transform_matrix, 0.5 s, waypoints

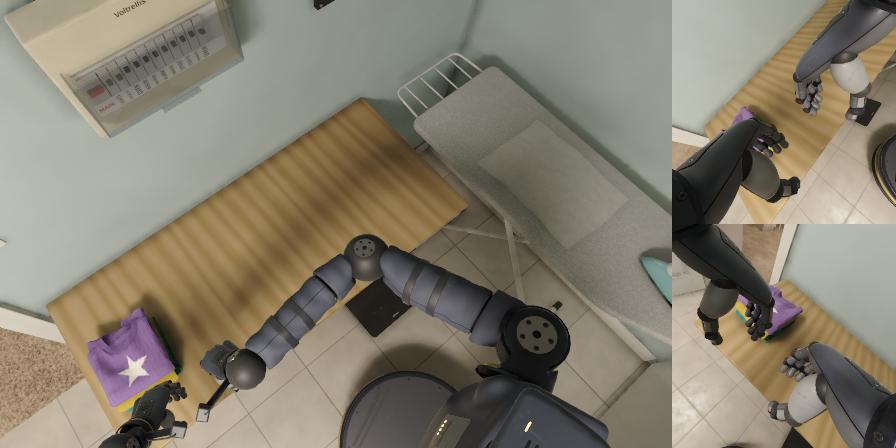R 552 102 189, -17 21 -96, 98 -9 -20, 45, tips 15 17 124, 21 77 125, 4 77 125, -13 77 122, -28 80 109. L 600 202 188, -27 1 -96, -68 70 20, 46, tips 15 -17 124, 21 -77 125, 4 -77 126, -13 -78 121, -28 -80 109. Base. Camera 305 36 1266, 19 -33 -92, -87 -50 0
right matrix: 0.125 0.977 -0.174 0.552 0.973 -0.087 0.212 0.102 0.192 -0.196 -0.962 0.189; gripper: 0.045; thumb: 0.015 0.017 0.124; index: 0.021 0.077 0.125; middle: 0.004 0.077 0.125; ring: -0.013 0.077 0.122; little: -0.028 0.080 0.109
left matrix: -0.680 -0.681 -0.273 0.600 -0.710 0.704 0.011 0.202 0.185 0.201 -0.962 0.188; gripper: 0.046; thumb: 0.015 -0.017 0.124; index: 0.021 -0.077 0.125; middle: 0.004 -0.077 0.126; ring: -0.013 -0.078 0.121; little: -0.028 -0.080 0.109
base: 0.000 0.000 0.000

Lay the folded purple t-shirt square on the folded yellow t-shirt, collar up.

right matrix: 0.125 0.976 -0.176 0.555 0.973 -0.086 0.213 0.102 0.193 -0.198 -0.961 0.188; middle: 0.004 0.078 0.125; little: -0.028 0.079 0.109
left matrix: -0.679 -0.680 -0.277 0.603 -0.710 0.704 0.012 0.202 0.187 0.205 -0.961 0.187; thumb: 0.015 -0.016 0.125; index: 0.021 -0.077 0.126; middle: 0.004 -0.078 0.125; little: -0.027 -0.079 0.109
base: -0.037 0.000 -0.001
